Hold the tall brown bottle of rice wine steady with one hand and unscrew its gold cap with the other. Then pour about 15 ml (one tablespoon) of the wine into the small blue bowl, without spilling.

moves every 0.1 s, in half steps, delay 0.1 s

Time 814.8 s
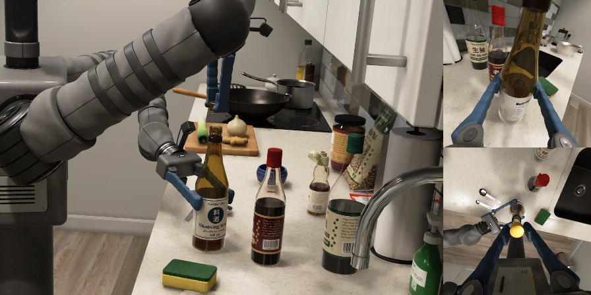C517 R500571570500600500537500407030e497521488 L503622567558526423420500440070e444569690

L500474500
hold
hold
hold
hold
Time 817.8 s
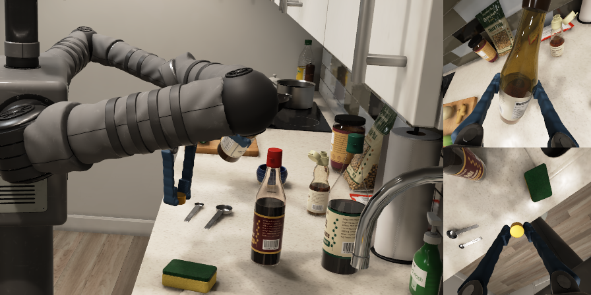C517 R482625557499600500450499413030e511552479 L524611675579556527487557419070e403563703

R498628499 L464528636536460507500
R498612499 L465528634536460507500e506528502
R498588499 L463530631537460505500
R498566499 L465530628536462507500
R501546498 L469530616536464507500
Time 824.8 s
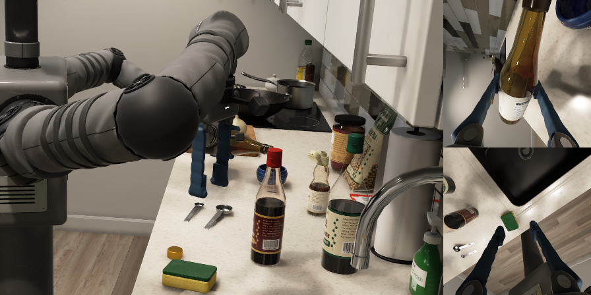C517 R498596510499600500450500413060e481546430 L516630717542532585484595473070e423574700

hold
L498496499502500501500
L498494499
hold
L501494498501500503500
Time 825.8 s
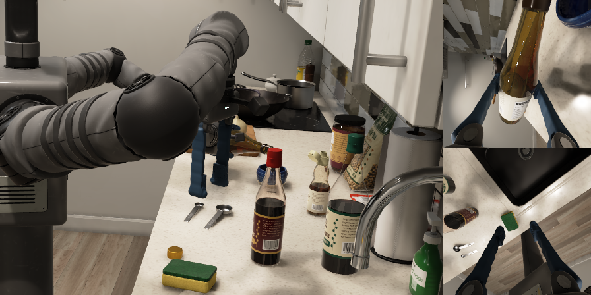C517 R498596510499600500450500413060e481546430 L515629717542531585483595474070e423574700

L500494500501500503500
hold
hold
hold
hold
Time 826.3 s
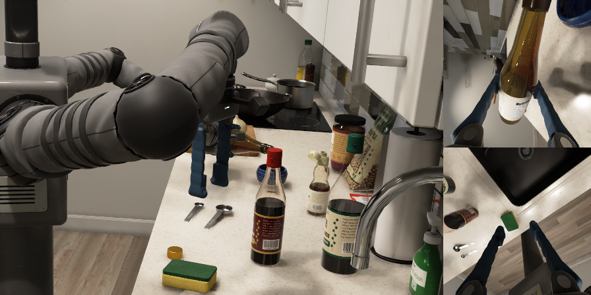C517 R498596510499600500450500413060e481546430 L516629717541531586482595474070e423574700

hold
hold
hold
hold
hold
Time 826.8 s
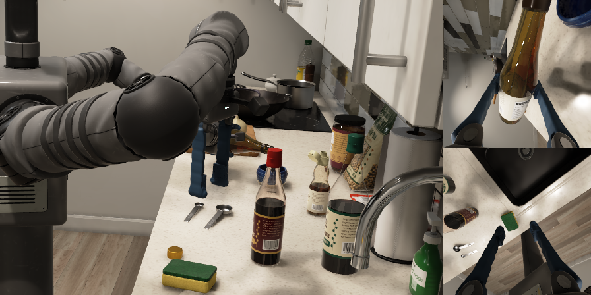C517 R498596510499600500450500413060e481546430 L516629717541531586482595474070e423574700

hold
hold
hold
hold
hold
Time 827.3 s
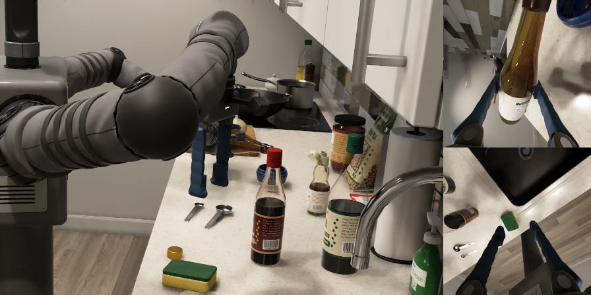C517 R498596510499600500450500413060e481546430 L516629717541531586482595474070e423574700

hold
hold
hold
hold
hold
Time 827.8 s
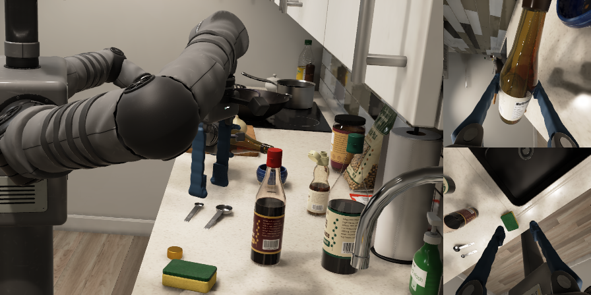C517 R498596510499600500450500413060e481546430 L516629717541531586482595474070e423574700

hold
hold
hold
hold
hold
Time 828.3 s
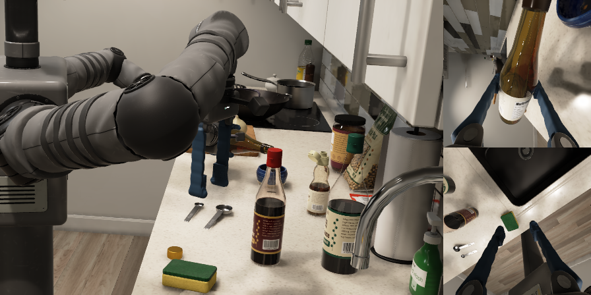C517 R498596510499600500450500413060e481546430 L516629717541531586482595474070e423574700

hold
hold
hold
hold
hold
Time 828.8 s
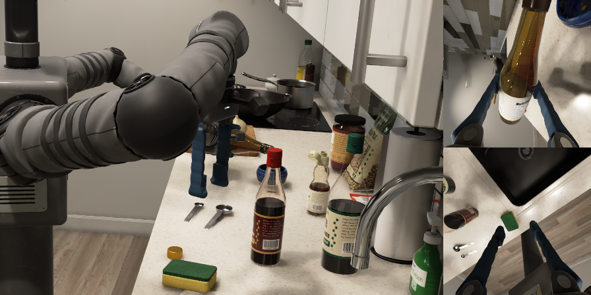C517 R498596510499600500450500413060e481546430 L516629717541531586482595474070e423574700

hold
hold
hold
hold
hold
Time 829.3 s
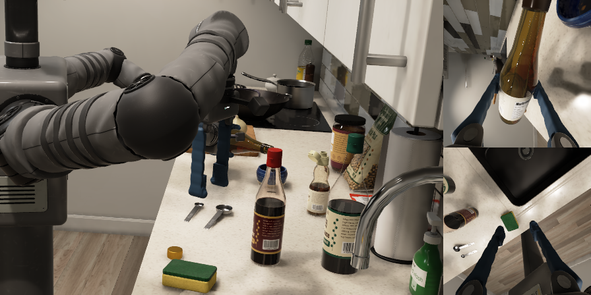C517 R498596510499600500450500413060e481546430 L516629717541531586482595474070e423574700

hold
hold
hold
hold
L498498499
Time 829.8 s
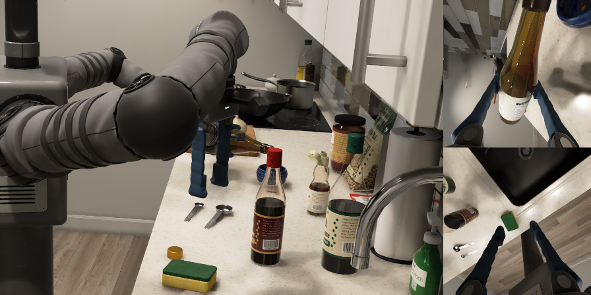C517 R498596510499600500450500413060e481546430 L516629717541531586482595474070e423574700

L498500499501500498500
hold
L501502498499500497500
hold
L501500498
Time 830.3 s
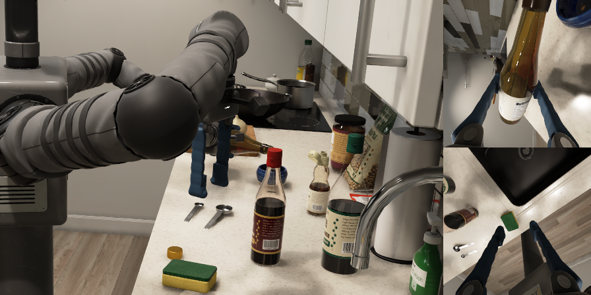C517 R498596510499600500450500413060e481546430 L515630717542531585483595474070e423574700

L500500500498500499500
hold
hold
hold
hold
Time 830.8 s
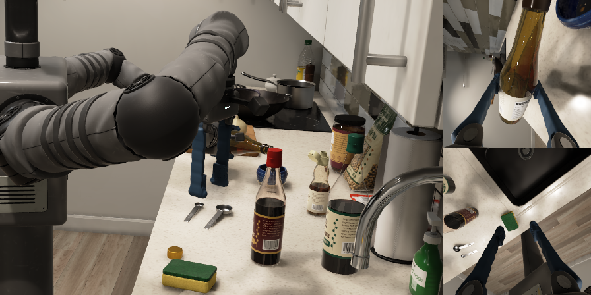C517 R498596510499600500450500413060e481546430 L516630717542532585484595473070e423574700

hold
hold
hold
hold
hold
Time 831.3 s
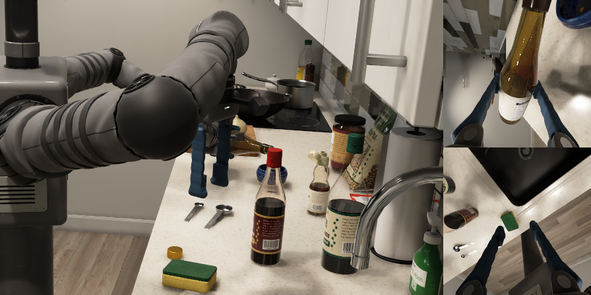C517 R498596510499600500450500413060e481546430 L516630717542532585484595473070e423574700

hold
hold
hold
hold
hold
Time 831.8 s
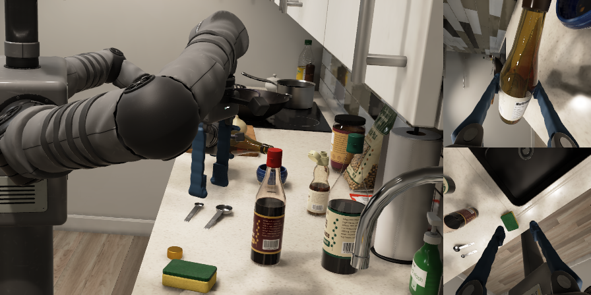C517 R498596510499600500450500413060e481546430 L516630717542532585484595473070e423574700

hold
L499498497498500495500
L501498498495500492500
L501500496488500485500
L501498498485500482500
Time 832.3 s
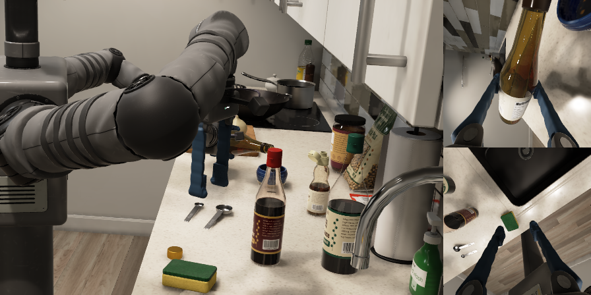C517 R498596510499600500450500413060e481546430 L516630717543532584488595470070e422574700

L501492498481500476500
L498482499478500473500
L495464502475500470500
L492450499473500469500
L498440476469504468500
